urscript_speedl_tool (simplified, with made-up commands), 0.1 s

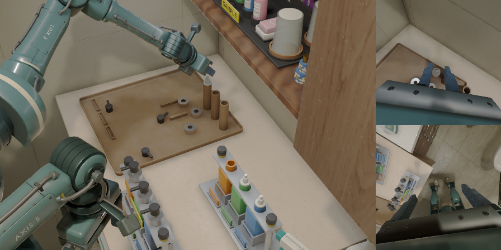R -161 710 472, 0 100 0, -39 0 -92, 110. L 42 903 1239, 47 74 47, 71 0 -71, 28. Base. Camera 1063, -1 67 74, 100 2 0

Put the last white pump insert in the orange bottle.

right: speedl(in_tool([0.000, 0.000, 0.000, 0.00, 0.00, 0.00]), a=5)
right: rq_move(0)
left: speedl(in_tool([-0.054, -0.002, 0.062, 0.00, 0.00, 0.00]), a=5)
left: rq_move(189)
set_base([0.000, 0.000, 0.00])
